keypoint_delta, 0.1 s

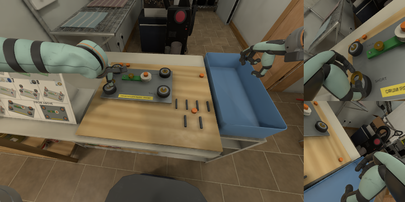R 302 260 297, 0 100 0, -22 0 98, 22, tips 13 16 90, 14 63 91, 5 37 62. L -179 351 346, 1 100 0, 29 0 -96, 12, tips 14 -22 91, 14 -55 92, 5 -38 54. Base. Head 7 42. Camera 444, -2 82 57, 100 3 0

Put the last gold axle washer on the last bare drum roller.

R500500500499500505501500496t500500500i500500500m500500500 L474509504498499513497499487t500497499i501503499m500500500 B500500500
